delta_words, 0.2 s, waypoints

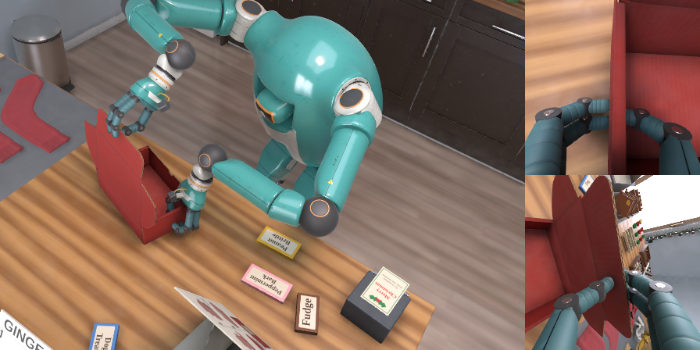R -240 853 907, -56 61 -56, -55 -78 -30, 1, tips 0 -7 145, 12 11 146, -12 12 146. L -102 1114 841, -37 90 -24, -61 -4 79, 5, tips 0 12 127, 12 -10 129, -12 -10 129. Base. Camera 1128, 9 72 68, 99 -12 0

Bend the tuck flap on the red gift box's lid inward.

R left 1 down 5 near 1 tipnear 4 cw 1 tipleft 5 close 1t500514493i500488495m500488495 L right 1 down 9 away 1 tipaway 0 close 5t500488493i500511495m500510495 B500500500
